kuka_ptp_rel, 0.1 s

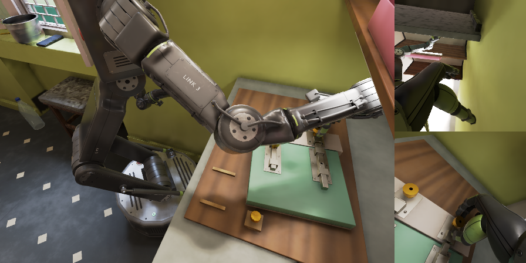R joints 38 53 -22 67 86 -79 -61, 512 -424 872, -1 -1 -100, 59 81 -2, 33, tips 15 23 124, 24 71 125, 6 71 125, -10 41 66, -21 39 59. L joints -5 34 -79 71 -133 -101 25, 228 188 798, 62 28 73, -45 89 3, 96, tips 15 12 123, 21 -106 124, 4 -106 125, -13 -107 122, -28 -104 102. Torso joints 431. Base. Camera -2 -711 1344, 24 65 -72, 92 -38 -3

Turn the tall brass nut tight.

R: PTP_REL {A1 4.83, A2 -2.40, A3 -2.45, A4 -6.84, A5 -0.64, A6 -5.46, A7 -9.95}
R: GRIP(33.4)
